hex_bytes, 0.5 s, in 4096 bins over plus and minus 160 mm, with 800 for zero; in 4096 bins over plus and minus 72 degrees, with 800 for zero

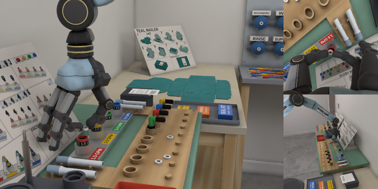R -140 302 756, 0 100 0, -77 0 -64, 10, tips 0 -18 158, 30 95 177, 0 15 160, -30 97 176. Camera 375, 0 28 96, 100 0 0

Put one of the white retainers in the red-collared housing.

7A481F8668017FF761FFF800800800800800800800800800800800800
